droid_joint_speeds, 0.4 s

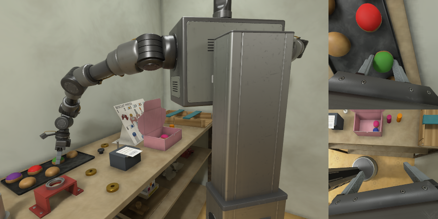R joints 102 60 -83 131 -74 13 102, 444 -258 368, 18 38 -91, 91 -43 0, 110. L joints 71 58 -128 45 -46 12 -160, 407 749 21, -8 25 -97, 95 31 0, 52. Torso joints 863. Base. Camera -550 334 440, 97 -18 -18, -19 -98 -3

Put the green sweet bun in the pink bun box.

[0.00, 0.00, 0.00, 0.00, 0.00, 0.00, 0.00, 0.00, 0.14, 0.09, 0.00, 0.18, -0.09, -0.10, -0.01, 0.53, 0.000, 0.000, 0.000, 0.000]
